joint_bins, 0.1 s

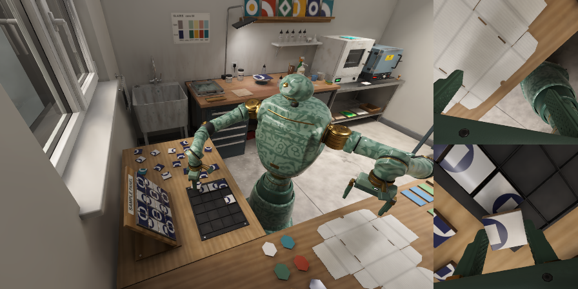R joints 75 34 -61 76 110 -123 -42, 582 -255 50, 0 0 -100, 87 50 0, 49. L joints 95 89 -62 121 159 -143 91, 346 425 229, 0 0 -100, 0 -100 0, 110. Torso joints 292. Base. Camera 1080 282 847, -63 -51 -59, -64 77 2

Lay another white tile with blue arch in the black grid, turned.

130 125 125 129 129 130 146 90 128 128 128 128 128 128 128 255 128 128 128 128
